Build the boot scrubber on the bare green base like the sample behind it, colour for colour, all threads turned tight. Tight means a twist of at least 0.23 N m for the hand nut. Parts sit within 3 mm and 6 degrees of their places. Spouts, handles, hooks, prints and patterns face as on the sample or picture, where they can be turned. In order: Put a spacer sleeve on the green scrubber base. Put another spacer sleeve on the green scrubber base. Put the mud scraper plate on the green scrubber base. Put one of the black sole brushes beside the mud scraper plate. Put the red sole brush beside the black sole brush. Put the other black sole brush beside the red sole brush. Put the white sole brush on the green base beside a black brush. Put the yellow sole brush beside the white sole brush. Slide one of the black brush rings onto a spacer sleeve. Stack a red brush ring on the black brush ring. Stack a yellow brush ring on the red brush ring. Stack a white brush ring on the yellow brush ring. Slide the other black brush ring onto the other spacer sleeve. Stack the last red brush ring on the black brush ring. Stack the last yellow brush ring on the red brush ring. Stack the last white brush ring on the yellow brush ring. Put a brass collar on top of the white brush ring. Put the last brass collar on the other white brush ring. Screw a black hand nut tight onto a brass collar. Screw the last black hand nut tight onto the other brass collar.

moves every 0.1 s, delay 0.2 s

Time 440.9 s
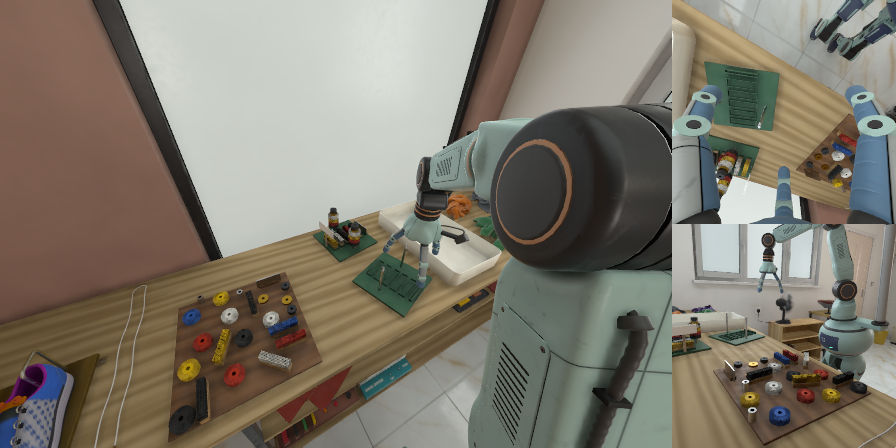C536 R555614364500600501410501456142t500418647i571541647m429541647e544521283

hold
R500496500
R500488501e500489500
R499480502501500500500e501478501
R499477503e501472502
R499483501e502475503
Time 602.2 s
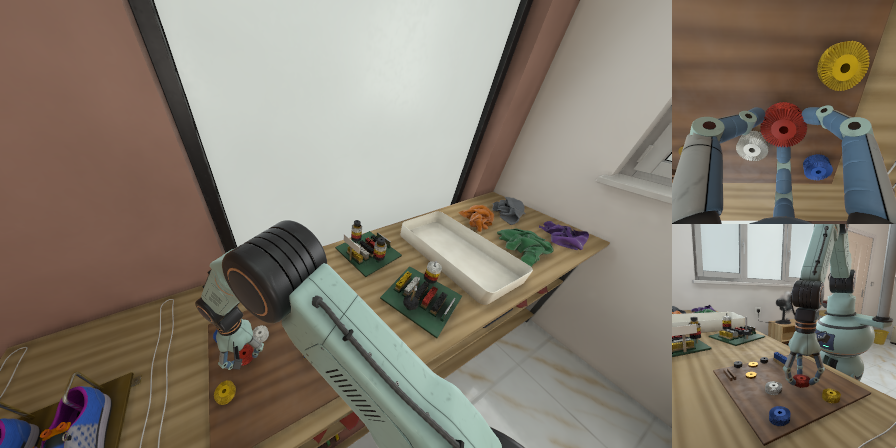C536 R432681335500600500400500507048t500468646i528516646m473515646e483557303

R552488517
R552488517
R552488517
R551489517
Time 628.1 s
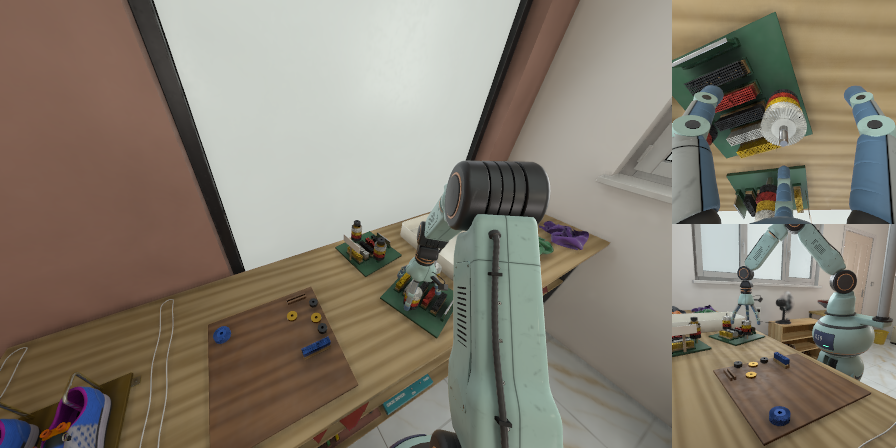C536 R571667380500600500400500506141t500421647i568539647m432539647e555543322

R487469498500498500500t500506499i491495499m509495499
R478474498500497500500t500505500i491495500m510495500
R470482497500496500500t500506500i490494500m510494500
R466493496500495500500t500507500i489494500m511494500
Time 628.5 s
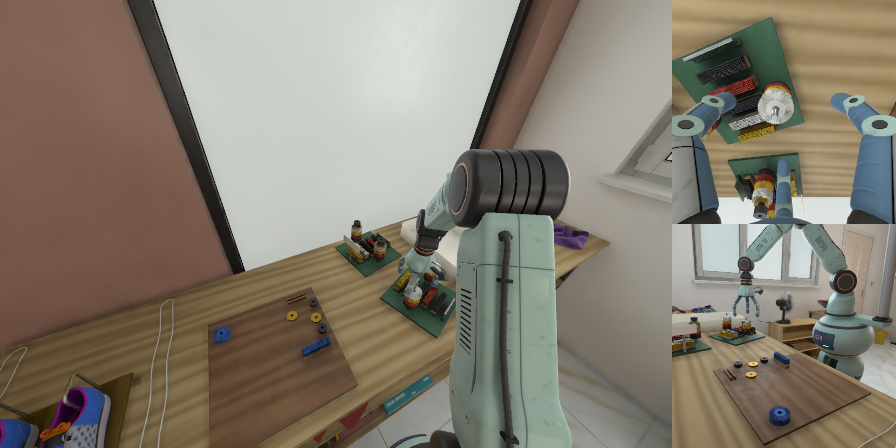C536 R567655380500600500400500505113t500434646i555532647m445532646e553537317

R464501496499495500500t500508500i490494500m510494500
R463506497499495500500t500508500i490494500m510494499
R463509496500495500500t500508500i490494495m510494494
R465511496500495501500t500508500i490494492m510494491
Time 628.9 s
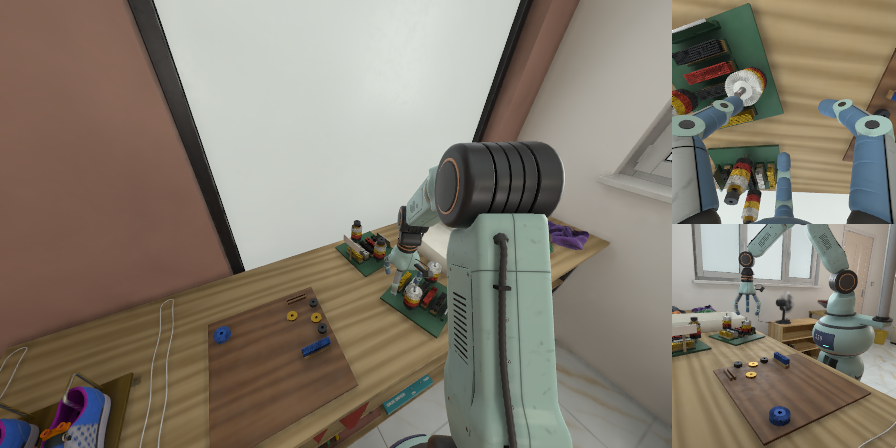C536 R551653378500600500400500497089t500442647i544525647m457525647e546534313

R466512496500495501500t500508500i488493487m512493488
R466512496500495500500t500511495i491495490m504497494
R466512496500495500500t500512492i496498494m504498495
R465512496500495501500t500512490i498499498
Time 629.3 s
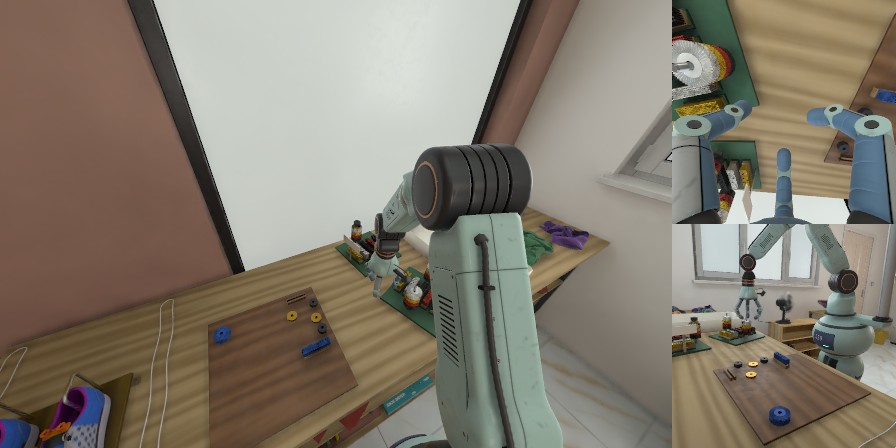C536 R536658376500600500401500490061t500452646i530517637m471517636e539535314

R465512496500495501500t500511492i499500499
R465512496500495500500t500506499i496498498m504498497
R465513496500495500500t500497503i500500499m501499500
R466512496500495501500t500499499i501500500
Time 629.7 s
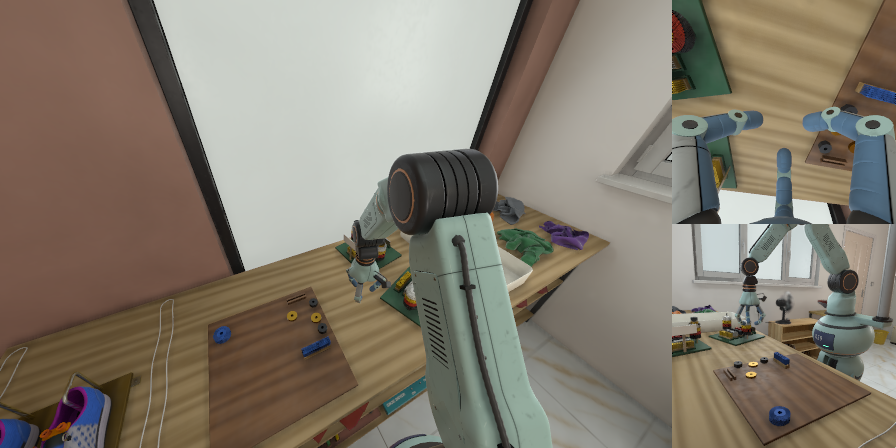C536 R521663375500600500402500482047t500468636i526515633m473516633e532537316

R466512496500495501500t500501497i500500501m500499500
R465512496500495500500t500504497i496498499m504498498
R464513496500495500500t500502497i500500501m499500500
R465513496501495501500
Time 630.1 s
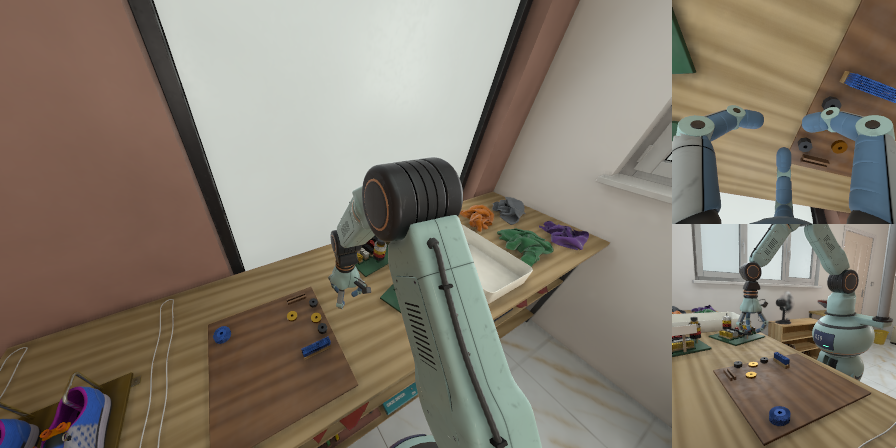C536 R506668373500600500403500475045t500468635i526515632m474514632e524541318

R466513496500496501500i503501501
R467514496500496500500t500500499
R468515497500495500500m500501500
R477515498
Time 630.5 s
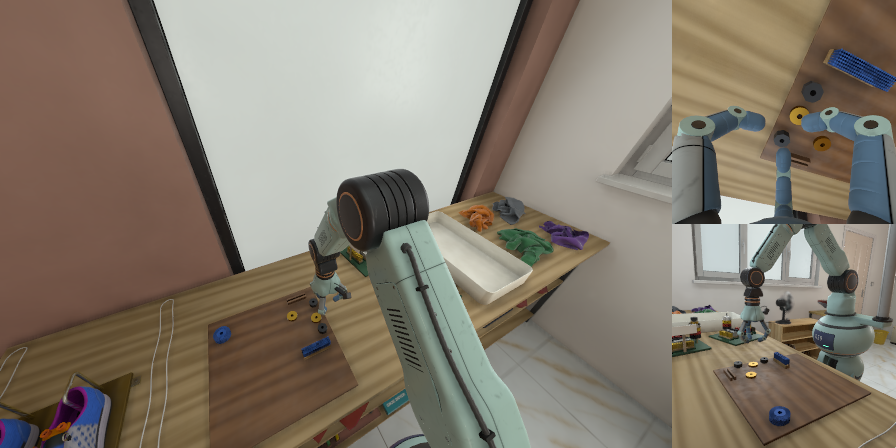C536 R490674371500600500405500468044t500469633i526515633m474515633e516546320

R487515498500498501500
R495509499
hold
R500500500
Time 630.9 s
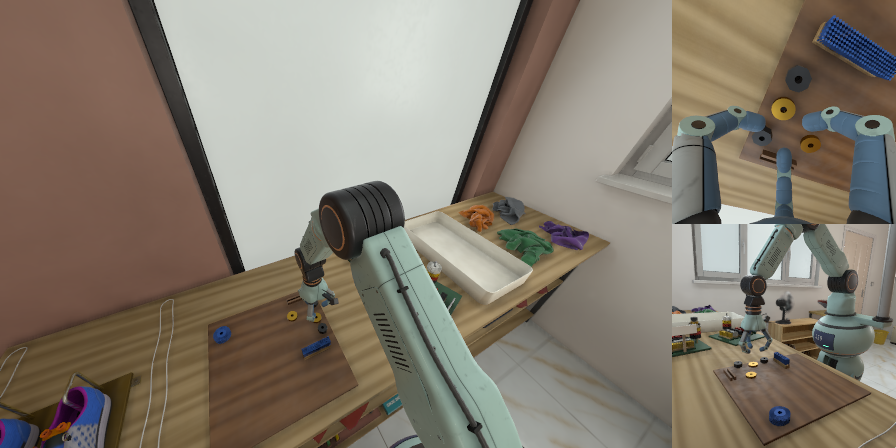C536 R482680370500600500407500464045t500469633i527515633m474515633e509552322

hold
hold
R501509500
R501518500
R501526500
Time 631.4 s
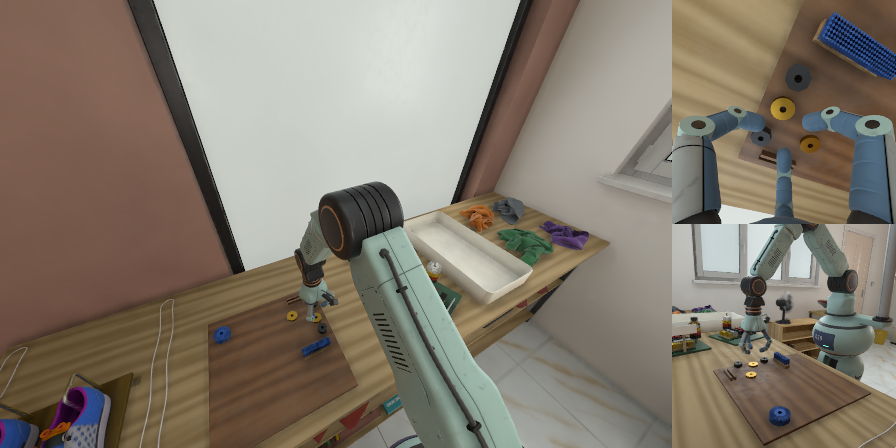C536 R481681371500600500407500464045t500469633i527515633m474515633e509552322

R500529500
R500525500
R500519500t500503500i495498500m504497500
R500510500
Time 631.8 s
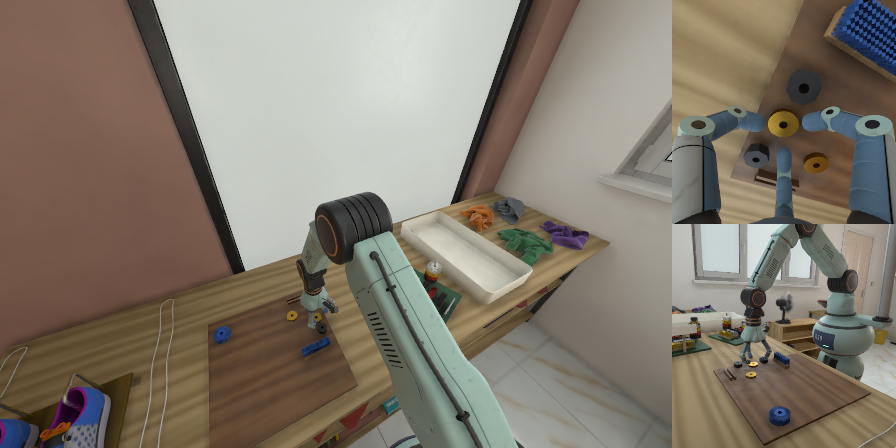C536 R482692370500600500407500464045t500469633i527515633m474515633e507559326

R500504500t500504500i495498500m504497500
Rt500505500i495497500m504498500
Rt500505500i495497500m504498500
Ri498499500m501500500
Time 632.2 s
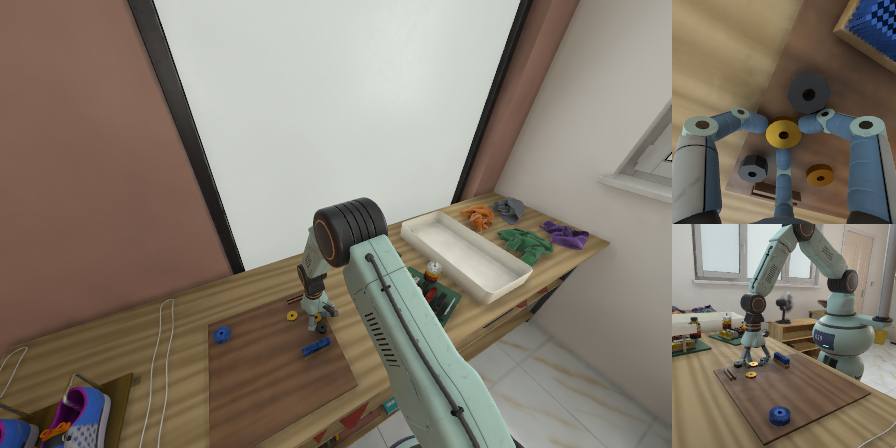C536 R482696371500600500407500464036t500473632i522513633m478513633e506562328

Rt500500499i497498498m503498498
Rt500503497i493496495m507496495
R500501500t500505496i490494493m510494494
R500499500i491495495m509495495
R503490501
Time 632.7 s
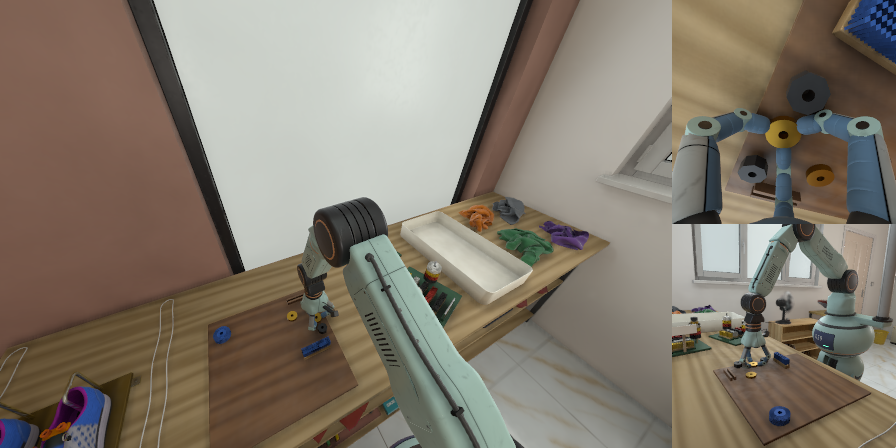C536 R482696370500600500407500464033t500475632i520512633m479512632e506562328

R508480503i492495496m508496496
R521475507500501500500
R535475512
R543478515
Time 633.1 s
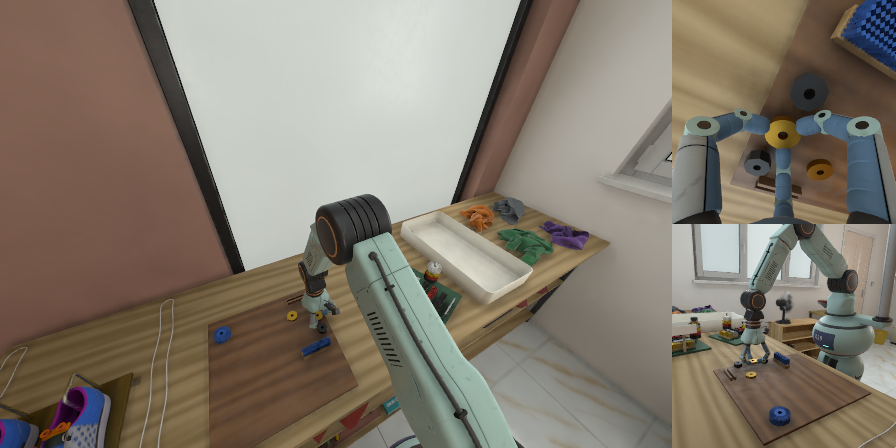C536 R483692371500600500407500464032t500475632i520512632m479511632e508559327

R546481517500501500500
R549484517
R550486516500501499500
R549486517500501499500
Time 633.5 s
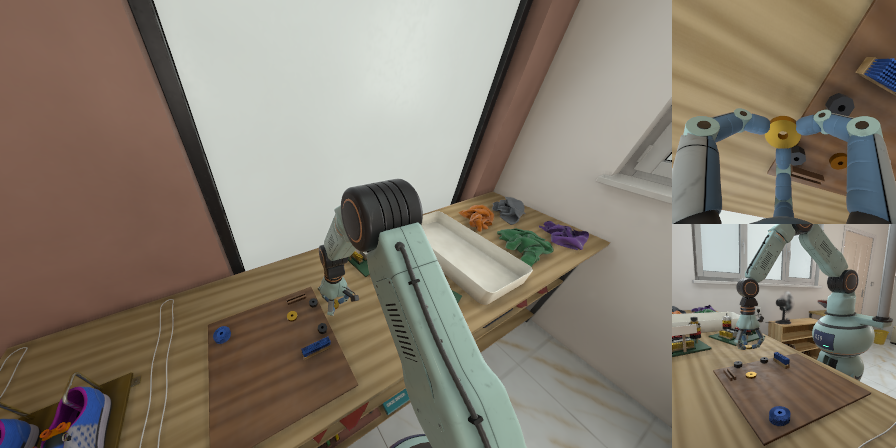C536 R501682377499600500406499465032t500475632i520511632m479511632e519552326

R548487517500501500500
R549487517500501500500
R550486517
R550486517500501499500
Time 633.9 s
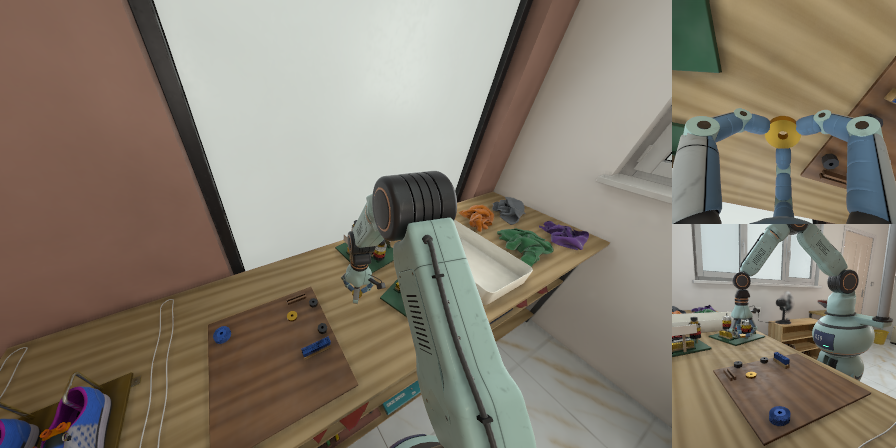C536 R522676384499600500406499466032t500475632i520511632m479511632e531549327

R549486517500502499500
R548487517
R549486517500501500500
R549487517500501500500
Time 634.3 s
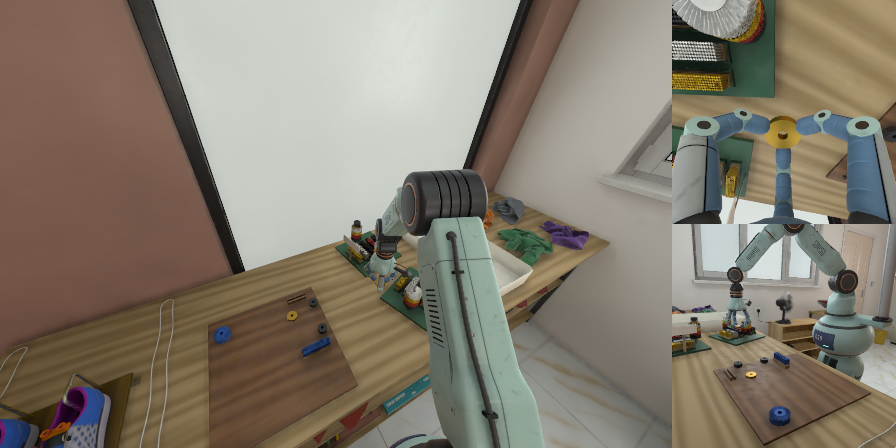C536 R544670392500600500405500468032t500475632i520511632m479511632e542549328

R550487517
R549487517500501500500
R548487517
R549487517501501499500
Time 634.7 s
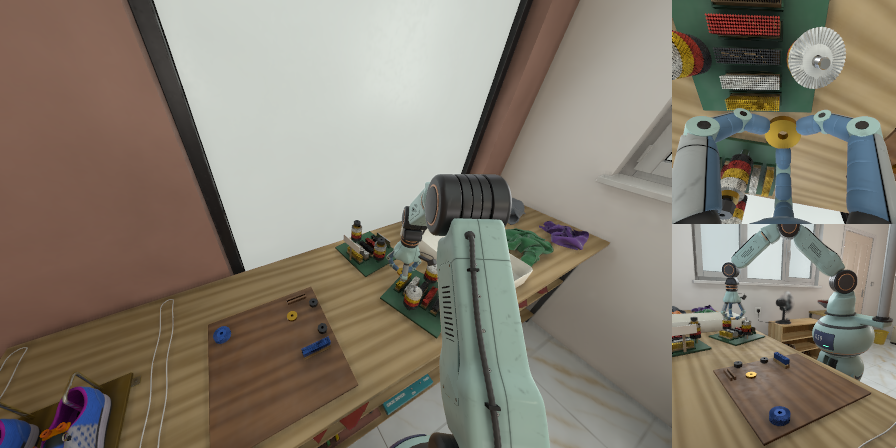C536 R566664399500600500405499469032t500475632i520511632m479511632e553551330

R550488517501502499500
R547492516
R543497515
R527505509
